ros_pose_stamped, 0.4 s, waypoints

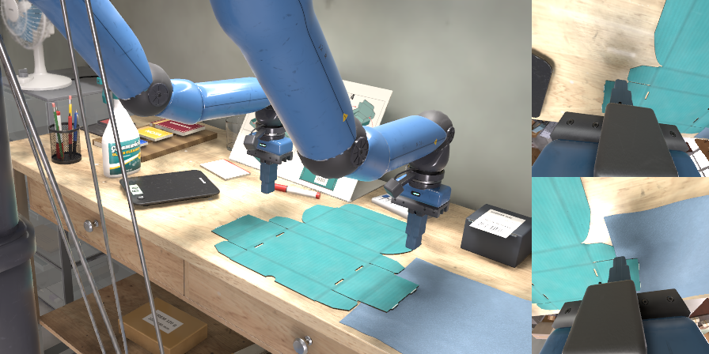R 614 -217 74, 0 0 -100, 1 -100 0, 0. L 609 152 74, 0 0 -100, 2 -100 0, 0. Base. Camera -356 -647 597, 71 60 -37, 66 -75 5
right_pose: {position: {x: 0.6138, y: -0.2167, z: 0.0741}, orientation: {x: -1.000, y: -0.006, z: 0.000, w: 0.000}}
right_gripper: {position: 0.0000}
left_pose: {position: {x: 0.6092, y: 0.1522, z: 0.0741}, orientation: {x: 1.000, y: 0.008, z: 0.000, w: 0.001}}
left_gripper: {position: 0.0000}
base: {forward: 0.0000, left: 0.0000, turn_left: 0.000}

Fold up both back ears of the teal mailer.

right_pose: {position: {x: 0.6125, y: -0.2187, z: 0.0492}, orientation: {x: -1.000, y: -0.006, z: 0.000, w: 0.000}}
right_gripper: {position: 0.0003}
left_pose: {position: {x: 0.6085, y: 0.1505, z: 0.0489}, orientation: {x: 1.000, y: 0.008, z: 0.001, w: 0.001}}
left_gripper: {position: 0.0001}
